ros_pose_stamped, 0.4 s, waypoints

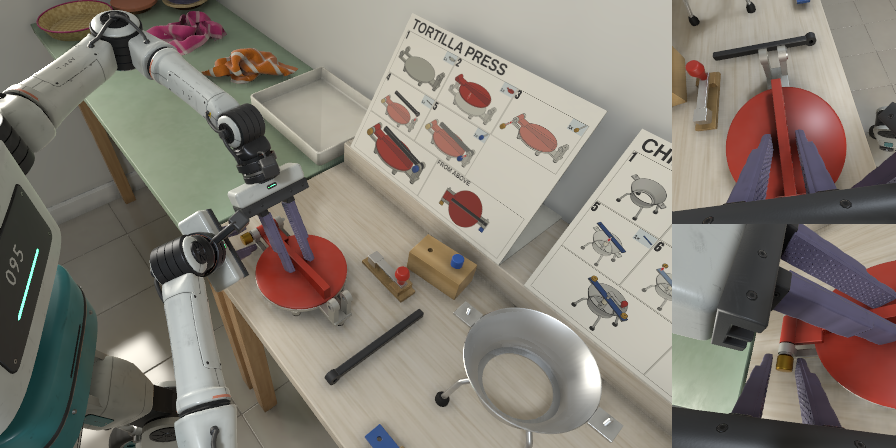R 375 237 39, 30 67 -67, 36 -74 -57, 32. L 469 160 50, 24 -48 -84, -90 -44 -1, 32. Base. Camera 432 -379 742, 13 66 -74, 98 -20 0
right_pose: {position: {x: 0.3754, y: 0.2365, z: 0.0392}, orientation: {x: -0.907, y: -0.118, z: -0.212, w: 0.343}}
right_gripper: {position: 0.0317}
left_pose: {position: {x: 0.4695, y: 0.1599, z: 0.0500}, orientation: {x: 0.813, y: -0.511, z: 0.238, w: 0.146}}
left_gripper: {position: 0.0318}
base: {forward: 0.0000, left: 0.0000, turn_left: 0.000}

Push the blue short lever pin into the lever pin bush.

right_pose: {position: {x: 0.3602, y: 0.1789, z: 0.0713}, orientation: {x: -0.914, y: -0.095, z: -0.201, w: 0.339}}
right_gripper: {position: 0.0357}
left_pose: {position: {x: 0.4699, y: 0.1865, z: 0.0883}, orientation: {x: 0.767, y: -0.593, z: 0.225, w: 0.101}}
left_gripper: {position: 0.0348}
base: {forward: 0.0002, left: 0.0002, turn_left: 0.000}
